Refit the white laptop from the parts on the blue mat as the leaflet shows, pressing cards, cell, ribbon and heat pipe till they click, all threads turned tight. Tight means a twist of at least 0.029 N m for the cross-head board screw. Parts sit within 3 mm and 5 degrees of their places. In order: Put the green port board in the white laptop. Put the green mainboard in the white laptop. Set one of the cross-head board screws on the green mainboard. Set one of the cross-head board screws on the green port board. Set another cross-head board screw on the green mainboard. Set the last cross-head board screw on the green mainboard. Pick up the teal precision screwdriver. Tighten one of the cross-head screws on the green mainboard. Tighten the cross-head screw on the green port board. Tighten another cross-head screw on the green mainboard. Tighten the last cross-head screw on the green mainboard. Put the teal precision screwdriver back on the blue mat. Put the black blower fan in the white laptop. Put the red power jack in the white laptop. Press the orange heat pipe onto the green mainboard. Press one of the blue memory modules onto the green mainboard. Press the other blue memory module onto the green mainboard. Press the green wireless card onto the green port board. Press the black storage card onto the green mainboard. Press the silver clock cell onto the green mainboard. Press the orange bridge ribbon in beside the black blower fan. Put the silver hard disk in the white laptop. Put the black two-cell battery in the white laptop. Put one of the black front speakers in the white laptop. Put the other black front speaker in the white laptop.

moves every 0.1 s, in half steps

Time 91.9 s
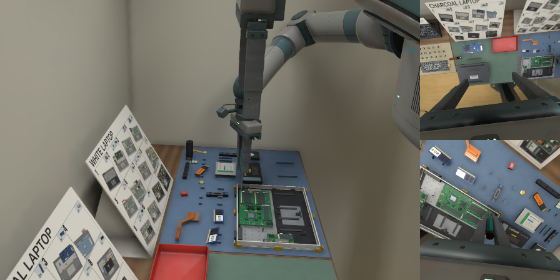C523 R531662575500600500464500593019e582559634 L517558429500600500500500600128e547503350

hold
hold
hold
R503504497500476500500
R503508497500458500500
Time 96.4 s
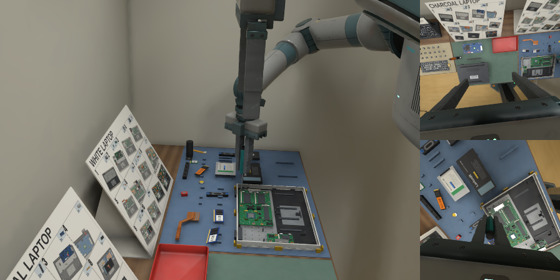C523 R531662576500600500579500439019e586566634 L517558429500600500500500600128e547503350

R501498498500346500500e487490497
R501498498500346500500
R500498497500348500500
R501498498500348500500
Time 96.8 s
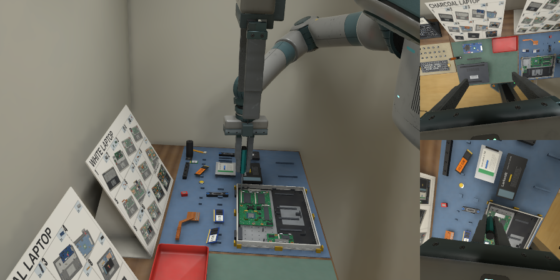C523 R531662576500600500600500509019e585564634 L517558429500600500500500600128e547503350

R501498498500348500500e485490496
R501498498500348500500
R501496498500348500500
R503496497500348500500
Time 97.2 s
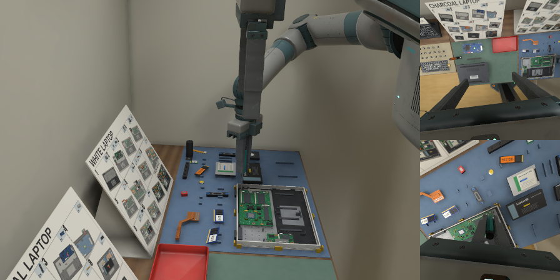C523 R531662576500600500551500586019e583562634 L517558429500600500500500600128e547503350

R503496497500346500500
R503500497500350500500e488488498
R501504498500368500500
R503510500500394500500
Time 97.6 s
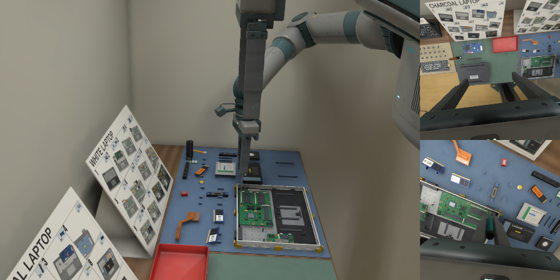C523 R531662575500600500471500596019e582561634 L517558429500600500500500600128e547503350

R503510500500450500500
R503506500500504500500
R503504500500544500500
R503504500500566500500
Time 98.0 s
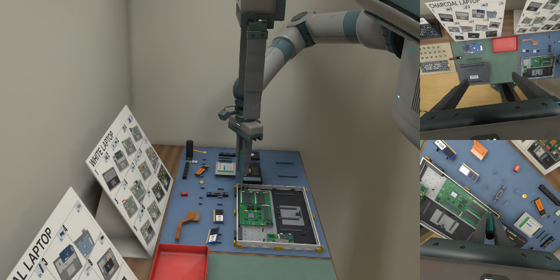C523 R531663575500600500455500589019e582561634 L518558429500600500500500600128e547503350

R503504500500594500500
R503504500500620500500
R503504500500642500500
R503504500500652500500e503510500
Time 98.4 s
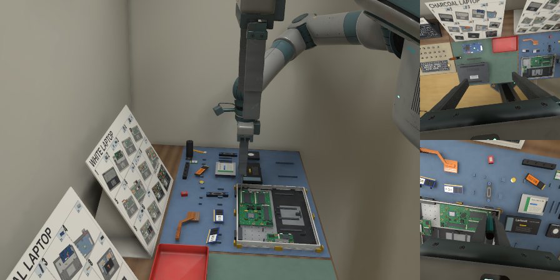C523 R531663575500600500515500599019e583562634 L517558429500600500500500600128e547503350

R503504500499656502500
R503504500500656500500
R503504500500656500500
R503504500500656500500
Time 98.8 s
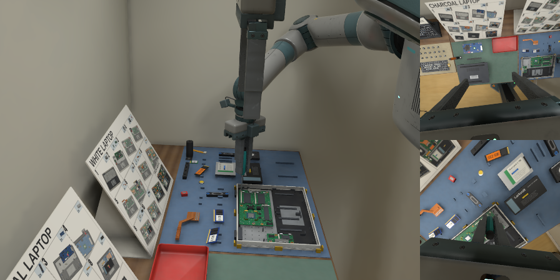C523 R531663576500600500578500563019e584564634 L518558429500600500500500600128e547503350

R504504498500658500500
R504504498500658500500e503514497
R504504498500658500500
R504504498500656500500
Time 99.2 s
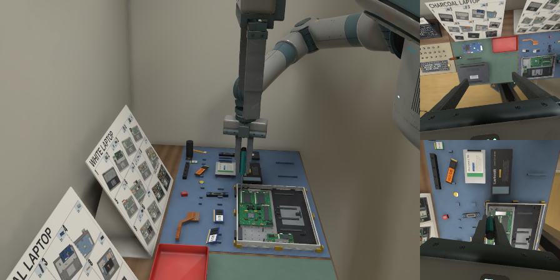C523 R531663576500600500596500472019e585565634 L518558429500600500500500600128e547503350

R504504498500656500500
R503504497500656500500e501510498
R503504497500658500500
R501504498500658500500
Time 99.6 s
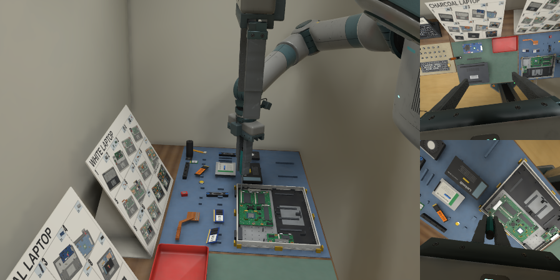C523 R531663575500600500551500414019e586567634 L518558429500600500500500600128e547503350

R501504498500658500500
R503504500499656502500
R503504500499656502500
R503504500499656502500
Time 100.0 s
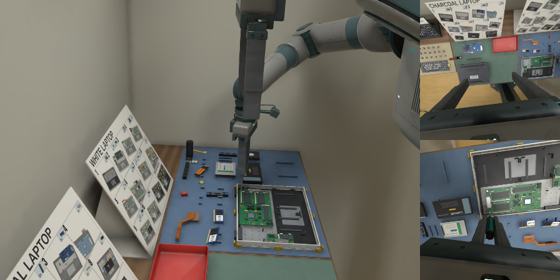C523 R531663575500600500459500409019e587569634 L517558428500600500500500600128e547503350

R501504498500652500500e503514497
R501504498500616500500
hold
hold
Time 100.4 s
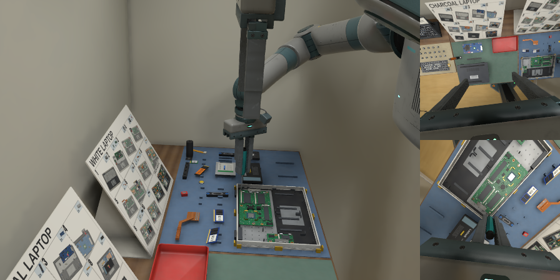C523 R531663575500600500412500452019e588571634 L518558429500600500500500600128e547503350

hold
hold
hold
hold
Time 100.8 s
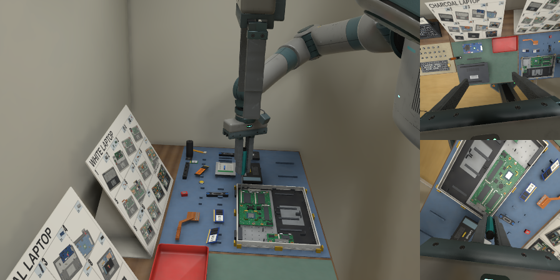C523 R531663575500600500409500458019e588571634 L518558429500600500500500600128e547503350

R503498500500526500500
R503492500500540500500
R503490500500500500500
R503490500500440500500
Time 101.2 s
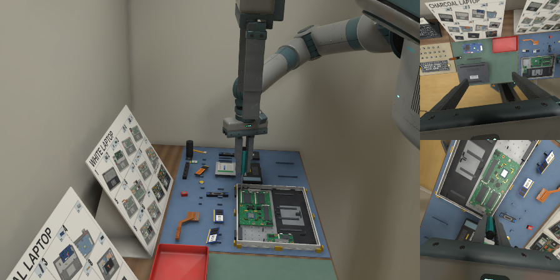C523 R531662575500600500406500465019e588571634 L517558429500600500500500600128e547503350

R504494498500386500500
R504496498500362500500
R503498500500354500500e489486501
R500496500500352500500
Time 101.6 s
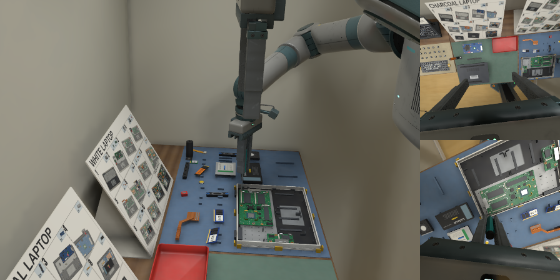C523 R531662575500600500454500411019e588569634 L518558429500600500500500600128e547503350

R501498498500352500500
R501498498500350500500
R503498500500350500500
R503498500500350500500
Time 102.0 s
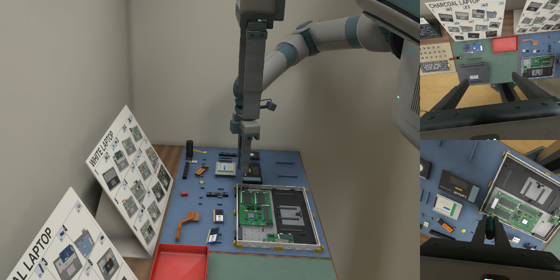C523 R531662575500600500525500403019e586567634 L517558429500600500500500600128e547503350

R503498500500350500500e490486500
R501498498500350500500
R500496500500352500500
R498498499500352500500
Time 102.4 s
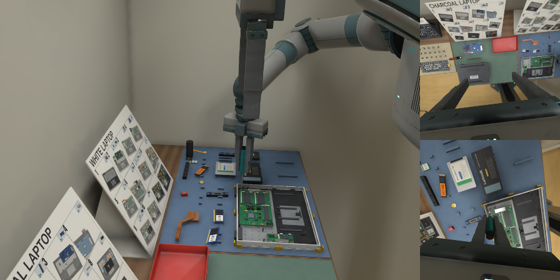C523 R531662576501600500593500462019e585565634 L517558429500600500500500600128e547503350

R501498498500350500500
R501498498499354502500
R501504498499372502500
R501510498499400502500
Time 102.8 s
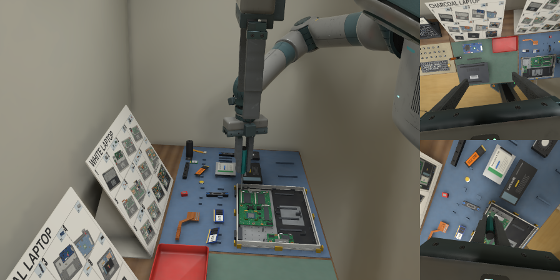C523 R531662576500600500595500530019e585564634 L517558429500600500500500600128e547503350

R501510498502456501500e490500497
R501506498502508501500e490498497
R503504500500548500500e494500498
R503504500500568500500
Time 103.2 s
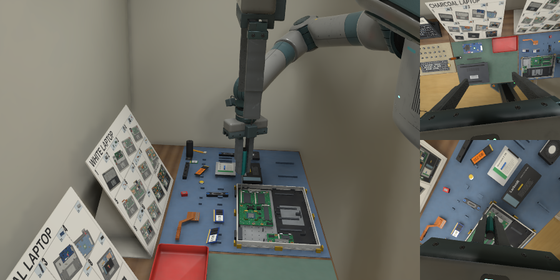C523 R531663576500600500593500537019e584564634 L518558428500600500500500600128e547503350

R503504500500596500500
R503504500500620500500
R503504500500640500500
R503504500499648502500
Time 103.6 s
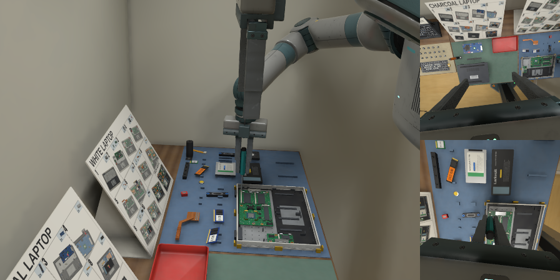C523 R531663576500600500599500484019e585565634 L518558429500600500500500600128e547503350

R504504498499652502500
R504504498500652500500
R503504497500654500500e500512497
R501504498500654500500
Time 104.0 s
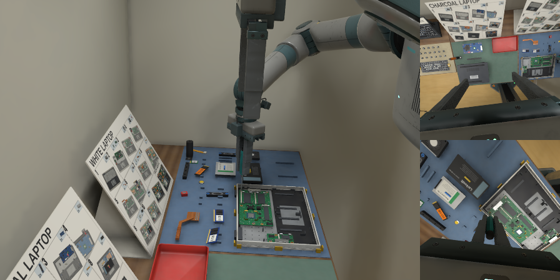C523 R531663575500600500546500411019e586567634 L518558429500600500500500600128e547503350

R501504498500654500500
R501504498499652502500
R501504498499652502500
R503504500499646502500
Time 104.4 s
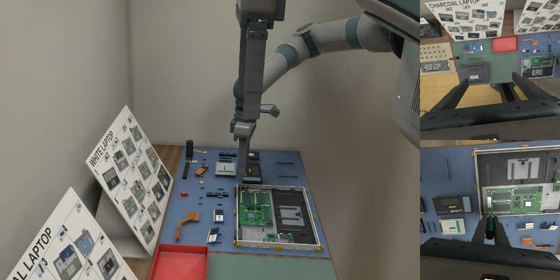C523 R531663575500600500465500406019e587569634 L518558428500600500500500600128e547503350

R503504500499608502500
hold
R501504498500526500500
hold
